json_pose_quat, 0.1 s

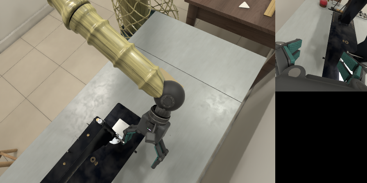R 678 -942 831, 1 -71 -71, -100 0 0, 112. Camera 768 -964 1450, -34 29 -90, 79 60 -11
{"arm": {"position": [0.678, -0.942, 0.831], "rotation": [0.268, 0.654, -0.653, 0.273], "gripper": 0.112}}

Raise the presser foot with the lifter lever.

{"arm": {"position": [0.678, -0.942, 0.835], "rotation": [0.270, 0.656, -0.651, 0.271]}}
